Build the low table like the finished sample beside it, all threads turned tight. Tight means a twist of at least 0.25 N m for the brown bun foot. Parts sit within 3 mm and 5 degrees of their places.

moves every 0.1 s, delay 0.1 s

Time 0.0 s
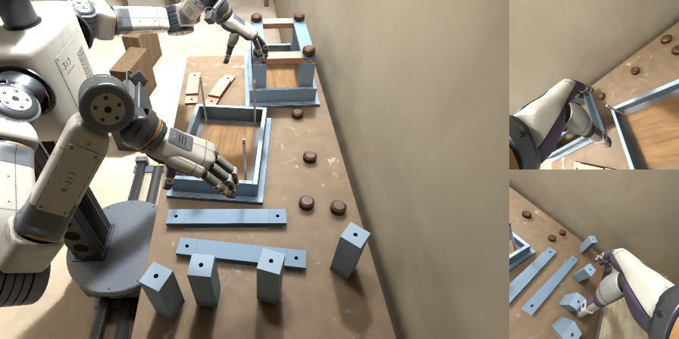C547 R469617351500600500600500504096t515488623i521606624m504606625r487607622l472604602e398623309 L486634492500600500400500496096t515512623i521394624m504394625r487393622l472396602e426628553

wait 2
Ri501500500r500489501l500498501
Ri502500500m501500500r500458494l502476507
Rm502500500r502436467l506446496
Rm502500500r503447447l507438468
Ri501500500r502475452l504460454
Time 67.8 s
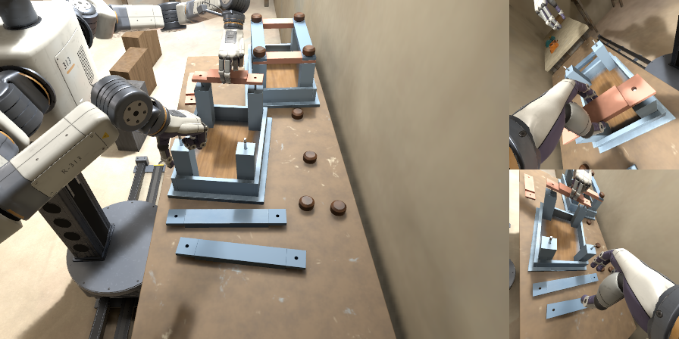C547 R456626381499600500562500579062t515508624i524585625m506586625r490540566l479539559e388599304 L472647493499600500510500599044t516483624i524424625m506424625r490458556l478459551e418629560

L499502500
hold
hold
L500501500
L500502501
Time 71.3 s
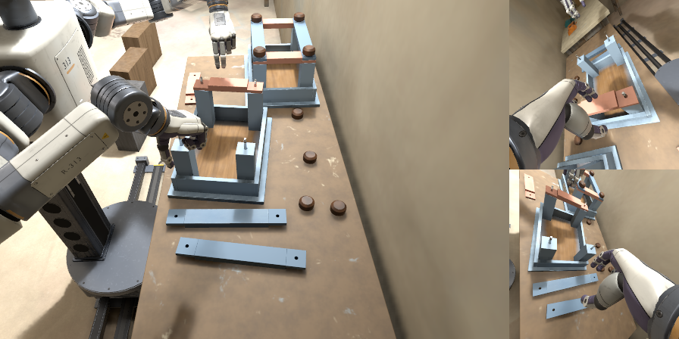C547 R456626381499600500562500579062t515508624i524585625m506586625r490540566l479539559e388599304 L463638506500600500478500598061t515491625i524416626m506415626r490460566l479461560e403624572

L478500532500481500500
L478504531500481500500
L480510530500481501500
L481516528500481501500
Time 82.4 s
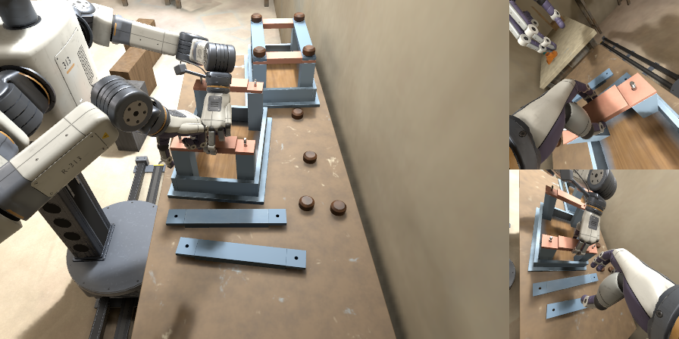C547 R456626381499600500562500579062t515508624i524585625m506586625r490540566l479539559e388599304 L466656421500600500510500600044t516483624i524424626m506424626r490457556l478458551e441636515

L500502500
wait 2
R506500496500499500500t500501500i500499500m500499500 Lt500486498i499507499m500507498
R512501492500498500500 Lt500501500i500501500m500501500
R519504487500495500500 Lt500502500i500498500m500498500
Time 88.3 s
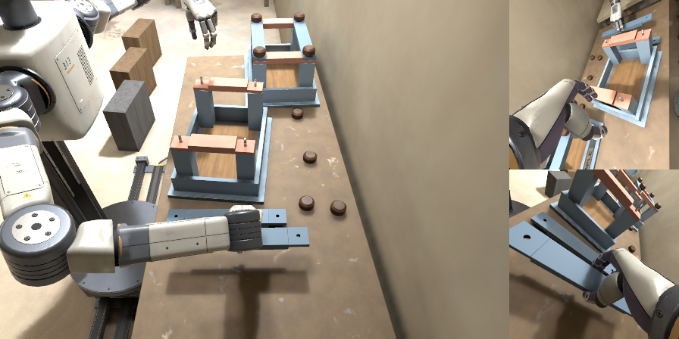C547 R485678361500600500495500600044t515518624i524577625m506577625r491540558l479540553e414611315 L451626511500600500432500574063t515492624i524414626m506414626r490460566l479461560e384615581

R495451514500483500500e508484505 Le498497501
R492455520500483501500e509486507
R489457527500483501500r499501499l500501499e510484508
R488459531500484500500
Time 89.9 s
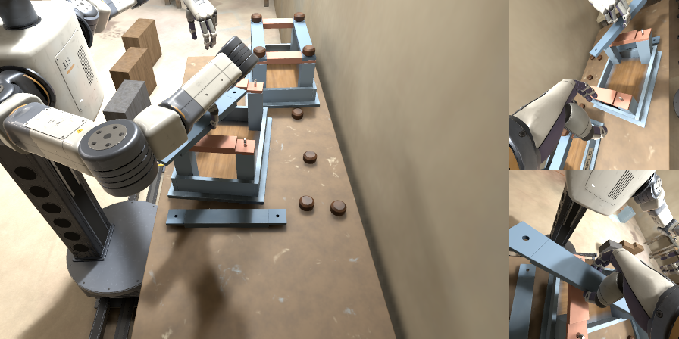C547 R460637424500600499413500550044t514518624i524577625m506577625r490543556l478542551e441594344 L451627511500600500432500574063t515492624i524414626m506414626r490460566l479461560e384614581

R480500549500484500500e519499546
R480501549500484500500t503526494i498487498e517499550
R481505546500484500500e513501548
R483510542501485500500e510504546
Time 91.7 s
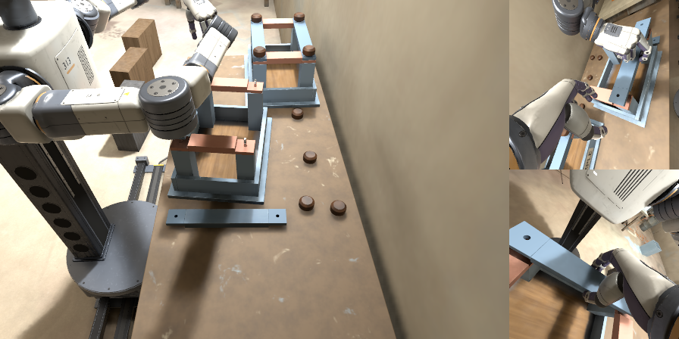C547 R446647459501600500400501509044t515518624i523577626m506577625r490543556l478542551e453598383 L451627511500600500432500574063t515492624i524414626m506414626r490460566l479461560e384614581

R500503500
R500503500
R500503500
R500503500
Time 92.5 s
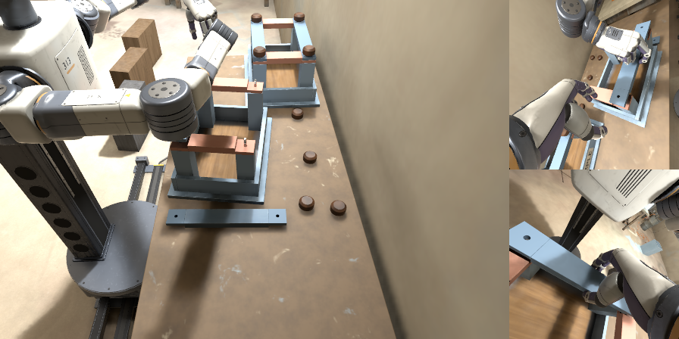C547 R446650460501600500400501509044t515518624i523577626m506577625r490543556l478542551e453599383 L451627511500600500432500574063t515492624i524414626m506414626r490460566l479461560e384614581

R498500499
R499500498
R501501498e500498499
R502501499e500498500
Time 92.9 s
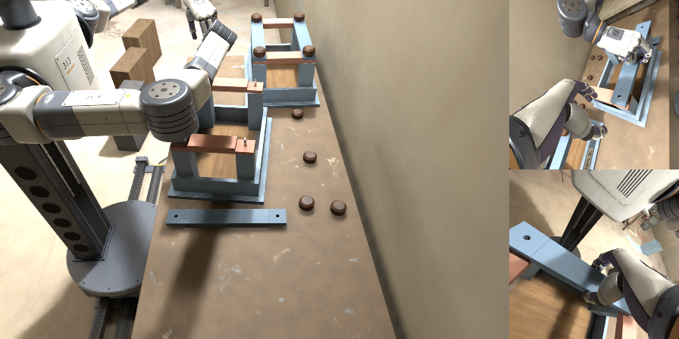C547 R446650459501600500400501509044t515518624i523577626m506577625r490543556l478542551e453600383 L451627511500600500432500574063t515492624i524414626m506414626r490460566l479461560e384614581

R501502500e500499501
R499503500
hold
hold
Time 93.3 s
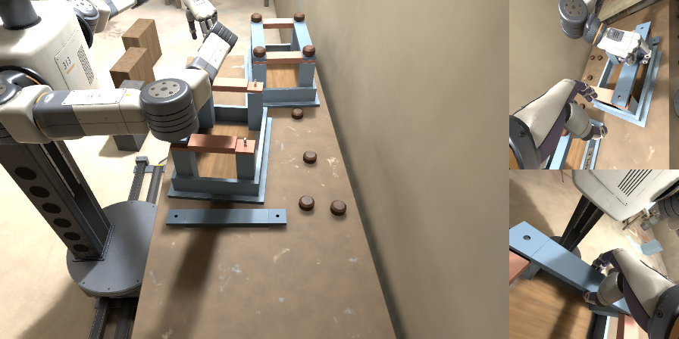C547 R446651459501600500400501509044t515518624i523577626m506577625r490543556l478542551e453599383 L451627511500600500432500574063t515492624i524414626m506414626r490460566l479461560e384614581

hold
R500503500
R499506500501500500500
R498505501
R499502502
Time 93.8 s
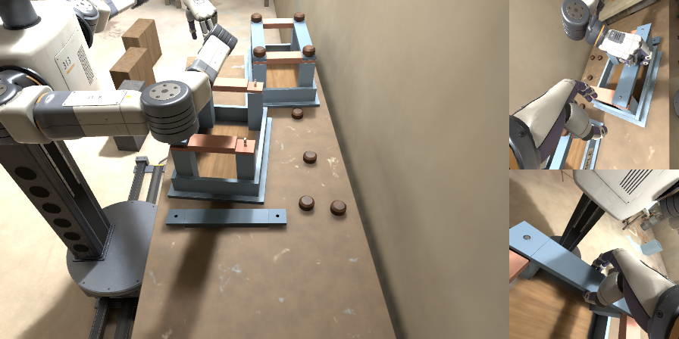C547 R446653459501600500400501509044t515518624i523577626m506577625r490543556l478542551e453600382 L451627511500600500432500574063t515492624i524414626m506414626r490460566l479461560e384614581

R500502500
R502502498
R501503499
R500503500
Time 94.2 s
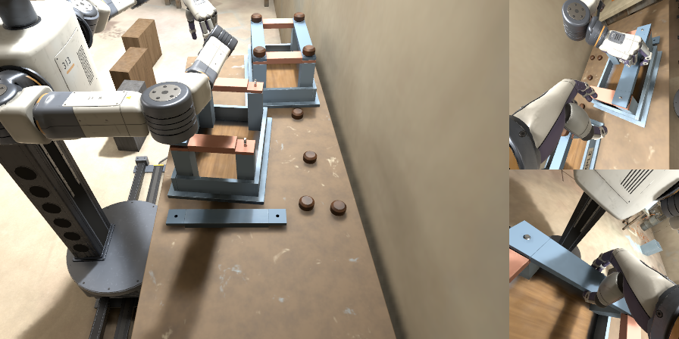C547 R446654459501600501400501509044t515518624i523577626m506577625r490543556l478542551e453601382 L451627511500600500432500574063t515492624i524414626m506414626r490460566l479461560e384614581

R500504500
R502505500
R502505500
R501503500
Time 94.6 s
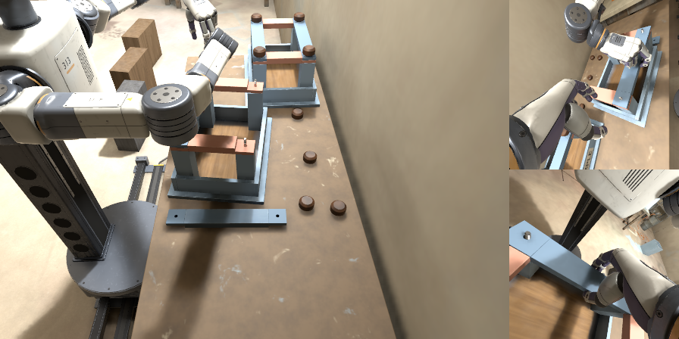C547 R446655459501600501400501509044t515518624i523577626m506577625r490543556l478542551e453602382 L451627511500600500432500574063t515492624i524414626m506414626r490460566l479461560e384614581

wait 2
R501502500t501513498i500493499m500494499
Rt500499500i500499500m500499500
Rt500498500i500502500m500502500
Rt500496500i500504500m500504500
Rt500492500i500508500m500508500r500499502l500499501
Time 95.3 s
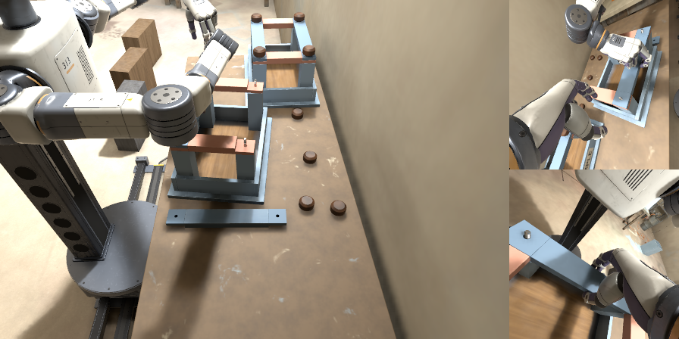C547 R446656459501600501400501509048t515516624i524579626m506579625r490543556l478542551e453603383 L451627511500600500432500574063t515492624i524414626m506414626r490460566l479461560e384614581

Ri500508500m500508500r500496503l501497503
Rt500495500i500503500m500503500r500499505l500498504
Rt500499500r500499504l501498506
Rr500502505
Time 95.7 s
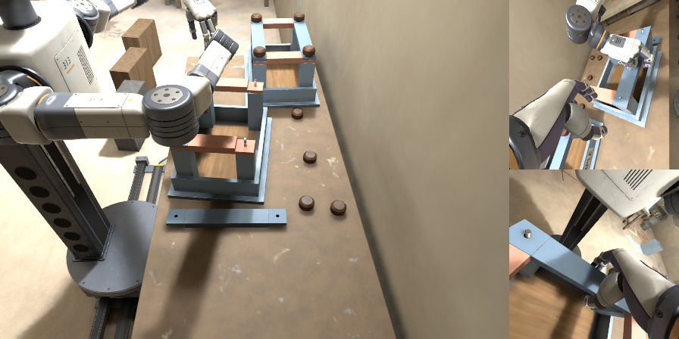C547 R446656459501600501400501509062t515509624i524586626m506586625r490541560l478540554e453603382 L451627511500600500432500574063t515492624i524414626m506414626r490460566l479461560e384614581

Rm500499500r500499505l501500504
R500496500r500499504l500500502
R500490500500501500500l500500502
R501482498500503500500r500500501e499487495
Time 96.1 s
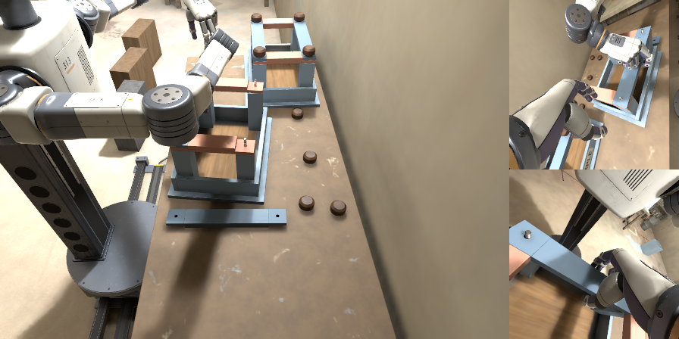C547 R446655459501600501400501509061t515509624i524585626m506585625r490540565l479539559e453603382 L451627511500600500432500574063t515492624i524414626m506414626r490460566l479461560e384614581

R502473494500506500500
R505468486500511500500
R509468477500515500500
R513476467500517500500e491486458
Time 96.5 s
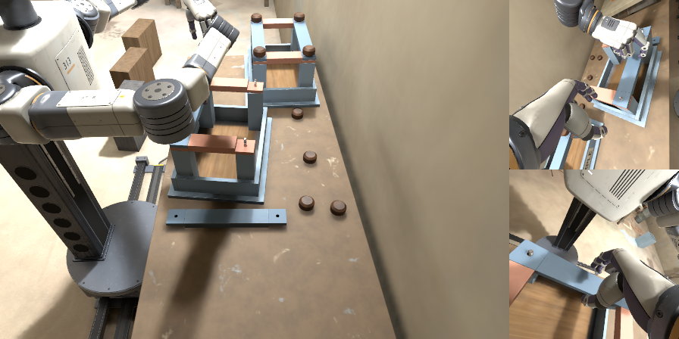C547 R448643455501600500402501522061t515509624i524585626m506585625r490540566l479539560e453597377 L451627511500600500432500574063t515492624i524414626m506414626r490460566l479461560e384614581

R517486458500519500500e488490453
R519494453500520501500e484498448
R520498450500519501500e481503449
R520500449500519500500e479503453
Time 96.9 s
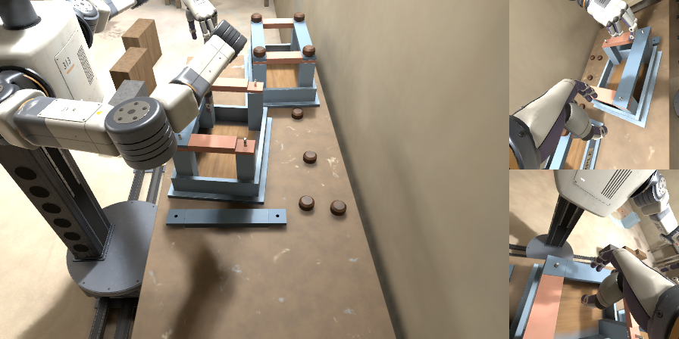C547 R455638437501600500412501548061t515509624i524585626m506585625r490540566l479539560e448593357 L451627511500600500432500574063t515492624i524414626m506414626r490460566l479461560e384614581

R520501449500519500500e476503455
R519505452500519500500e475505459
R518511455500519500500e476507465
R517519458499520501500e476508469
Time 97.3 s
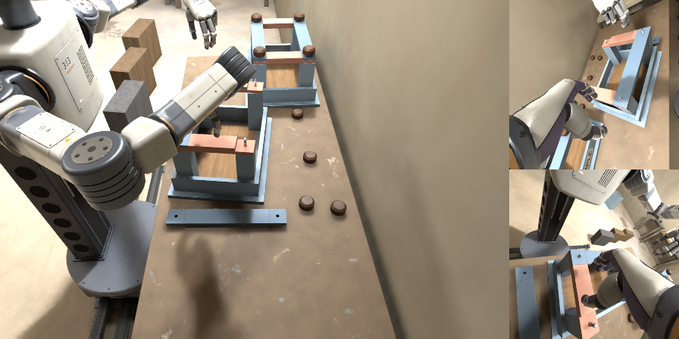C547 R464639416501600501429500571061t515509624i524585626m506585625r490540566l479539560e437595338 L451626511500600500432500574063t515492624i524414626m506414626r490460566l479461560e384614581

R516528461499519501500
R514534464500519500500
R513539466500520500500
R511542471500520500500
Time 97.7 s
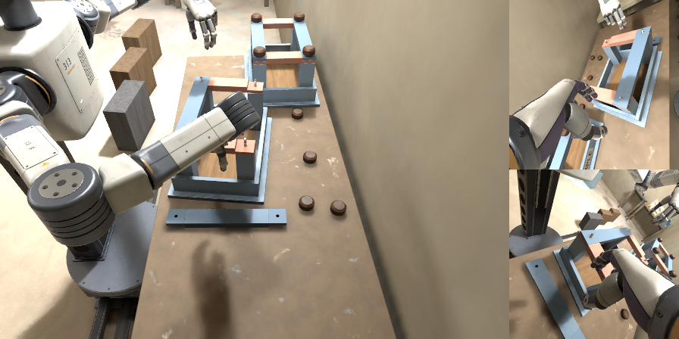C547 R470652399500600500453500588061t515509624i524585626m506585625r490540566l479539560e427600325 L451627511500600500432500574063t515492624i524414626m506414626r490460566l479461560e384615581

R509545478499519500500e484512486
R506548485499518499500
R504550492500518499500
R501549497500517500500
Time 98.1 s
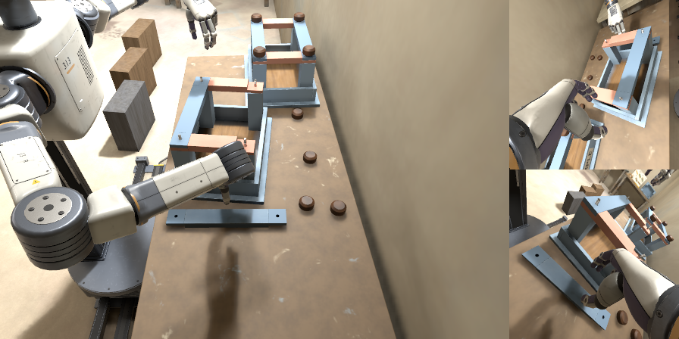C547 R474672390500600499480501598061t515509624i524585626m506585625r490540566l479539560e420606319 L451627511500600500432500574063t515492624i524414626m506414626r490460566l479461560e384614581

R500543499500514500500
R500532500500510499500e499508500
R500521500500506499500
R500511500
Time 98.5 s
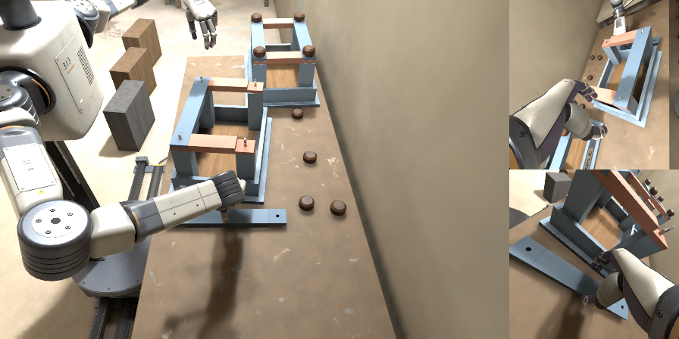C547 R474688390500600499498501600061t515509624i524585626m506585625r490540566l479539560e418613318 L451627511500600500432500574063t515492624i524414626m506414626r490460566l479461560e384614581

hold
R500501500500500500500
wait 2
R499504500
R499509500
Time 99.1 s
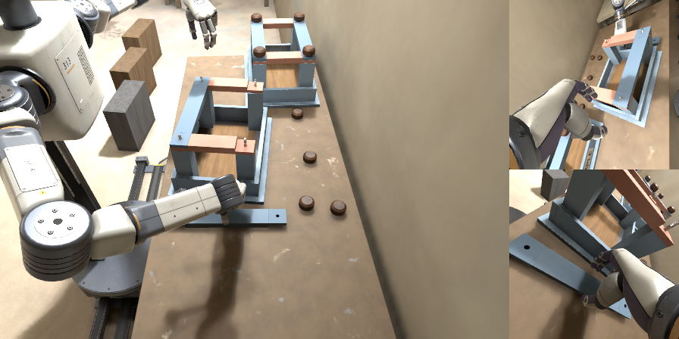C547 R474690390500600499499501600061t515509624i524585626m506585625r490540566l479539560e418613318 L451627511500600500432500574063t515492624i524414626m506414626r490460566l479461560e384614581

R500516500
R500519501
R499517501
R500512500
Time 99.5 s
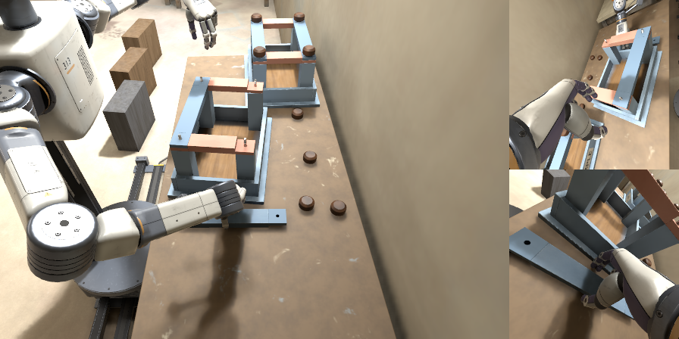C547 R474696390500600499499501600061t515509624i524585626m506585625r490540566l479539560e419616319 L451627511500600500432500574063t515492624i524414626m506414626r490460566l479461560e384615581

R500506500
R500502500
R500500500
hold
Rt500506500i500495500m500494500
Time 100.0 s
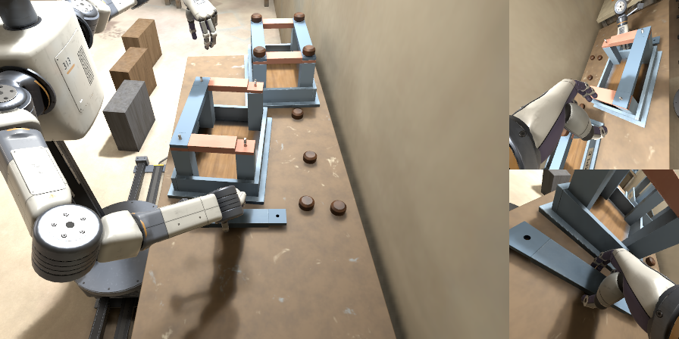C547 R474700390500600499499501600061t515509624i524585626m506585625r490540566l479539560e420618320 L451627511500600500432500574063t515492624i524414626m506414626r490460566l479461560e384614581

Rt500512500i500489500m500488500
Ri500489500m500488500
Rt500501500i500499500m500499500
Rt501508498i500498499m500497498r500500499l500500499
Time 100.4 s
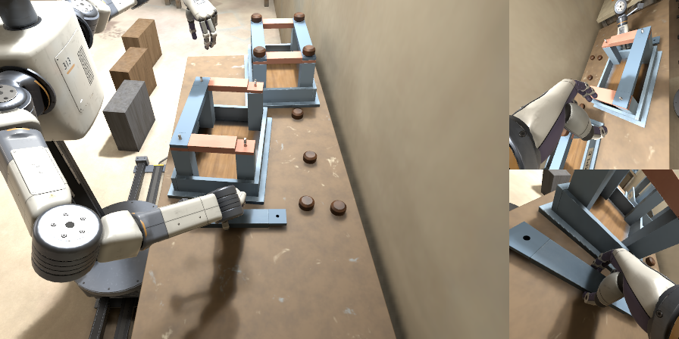C547 R474699390500600500499500600046t515515625i524577626m506577626r490540566l479539560e420618320 L451627511500600500432500574063t515492624i524414626m506414626r490460566l479461560e384614581

Rt502519496i499494498m500493497r500500497l500500497
R500499500t502526495i499489498m499489497l501500497
R500495500501501500500t502523495i499489498r500500497
R500488500501502500500t501525495i499486498m499486497r500500497l501501497
R500477501500504500500m500485496e496487495
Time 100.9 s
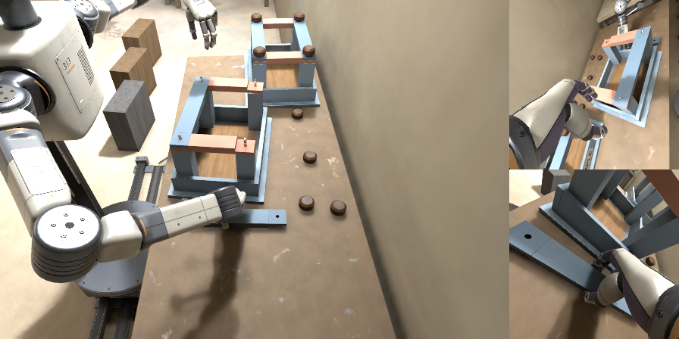C547 R474699390500600500500500600045t515518624i524578625m506577625r490540563l479539557e419618319 L451627511500600500432500574063t515492624i524414626m506414626r490460566l479461560e384615581

R500466501500507500500t501525494r500500497e494481493
R500456500500511500500r500500497l500500498
R500449500500514500500
R500446500500517500500
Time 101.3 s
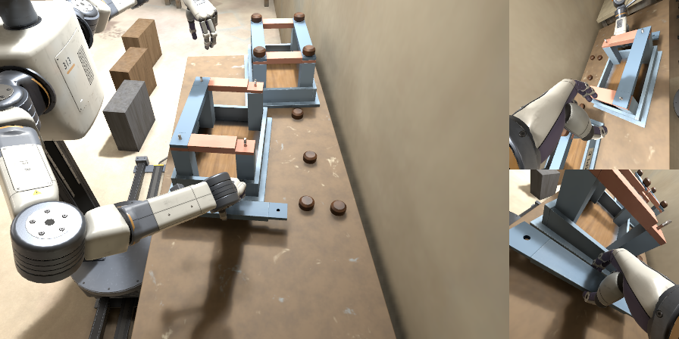C547 R474686390500600500510500599044t515517624i524576625m506576625r491540560l479540554e416611316 L451627511500600500432500574063t515492624i524414626m506414626r490460566l479461560e384614581

R500443500500519500500r499501498l500501498
R499444500500519500500e484477492
R500444500500518500500
R500443501500518500500
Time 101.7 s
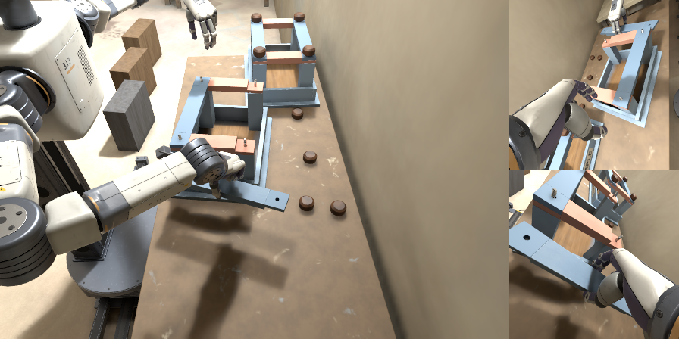C547 R474662390500600500536500593044t515517624i524576625m506576625r490541557l479541552e408602311 L451627511500600500432500574063t515492624i524414626m506414626r490460566l479461560e384615581

R500445501500519501500r500502499l500501499
R501449506500519501500
R503456512500519500500
R507467523500519500500
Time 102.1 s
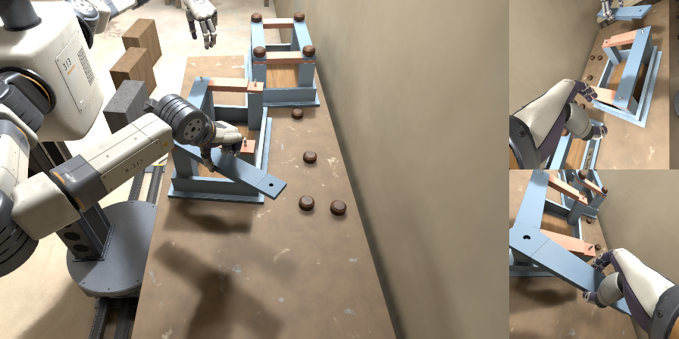C547 R474639391500600500560500580044t515517624i524576625m506576625r490542556l478542551e405595310 L451626511500600500432500574063t515492624i524414626m506414626r490460566l479461560e384615581

R509478534500519500500e527476520
R511490544500518501500e535474528
R513496552500519500500e541475536
R514499554500519500500e543478544
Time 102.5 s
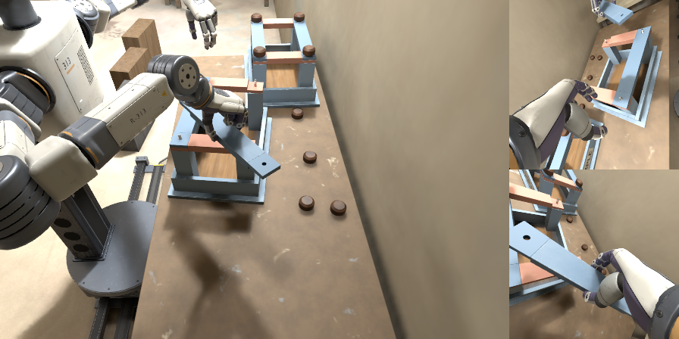C547 R477628404500600500580500560044t515517624i524576625m506576625r490543556l478542551e416585318 L451626511500600500432500574063t515492624i524414626m506414626r490460566l479461560e384614581

R515499555500519500500e542478550
R514499554501519500500e537479555
R514500555501519500500e534482559
R514503553500519499500e530487562
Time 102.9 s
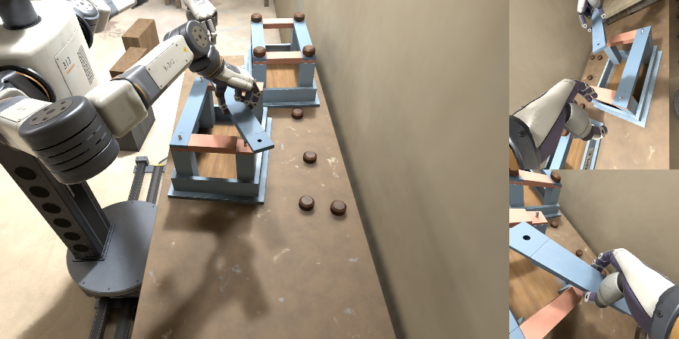C547 R484628428499600500593501536044t515517624i524576625m506576625r490543556l478542551e433576339 L451627511500600501432500574063t515492624i524414626m506414626r490460566l479461560e384614581

R513508551500519499500e526493563
R510518543500518500500e520500557
R508526534500517500500e516507549
R506531521500514500500e512512536
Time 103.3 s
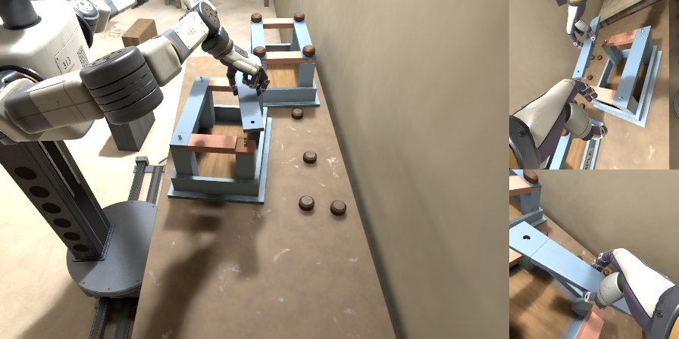C547 R489632449500600500600500509044t515517624i524576625m506576625r490543556l478542551e445573366 L451627511500600500432500574063t515492624i524414626m506414626r490460566l479461560e384614581

R504530512501511499500e509513524
R501524505501507499500e506511514
R500515502500504500500
R499507500
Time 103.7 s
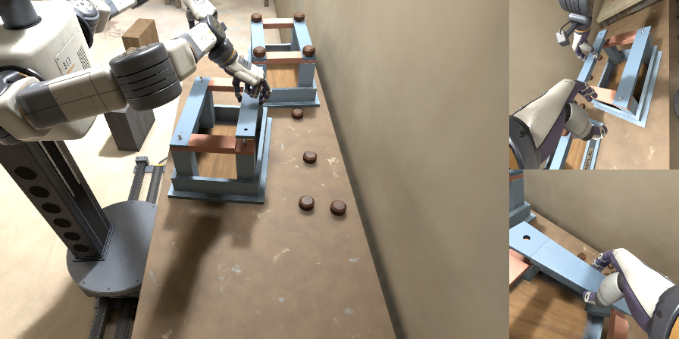C547 R491645456500600500600500492044t515517624i524576625m506576625r490543556l478542551e449578377 L451627511500600500432500574063t515492624i524414626m506414626r490460566l479461560e384614581

hold
hold
R500499499
hold
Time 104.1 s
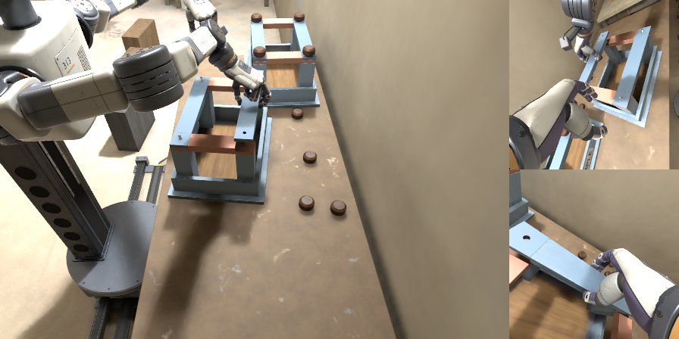C547 R491647456500600500600500491044t515517624i524576625m506576625r490543556l478542551e449579378 L451627511500600500432500574063t515492624i524414626m506414626r490460566l479461560e384614581

hold
R500500500
R500501500
R500502500
R500502500
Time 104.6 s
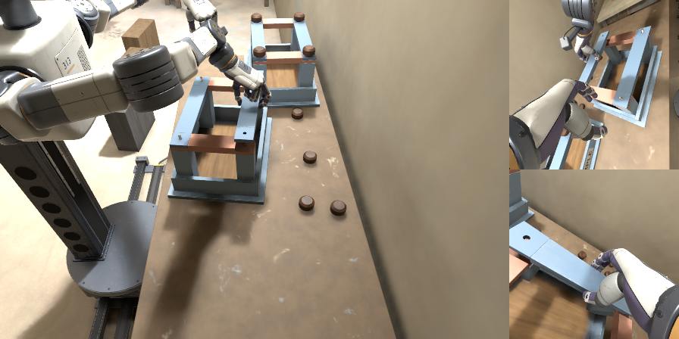C547 R491647456500600500600500491044t515517624i524576625m506576625r490543556l478542551e449579378 L451627511500600500432500574063t515492624i524414626m506414626r490460566l479461560e384614581

R500503500500500501500
R500504500
R500503500
R500502501
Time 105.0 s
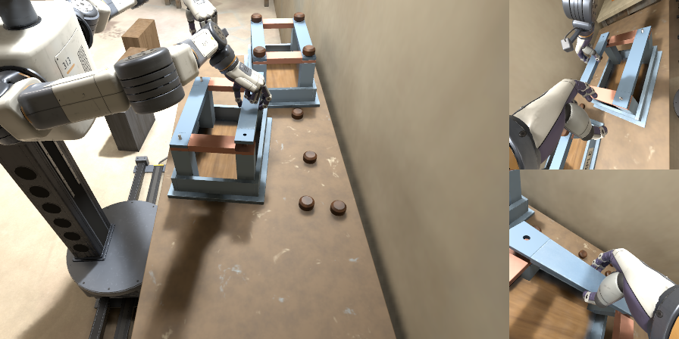C547 R491649455499600500600501491044t515517624i524576625m506576625r490543556l478542551e449580378 L451627511500600500432500574063t515492624i524414626m506414626r490460566l479461560e384614581

R500501501
R501501501
R500500501
R498500500
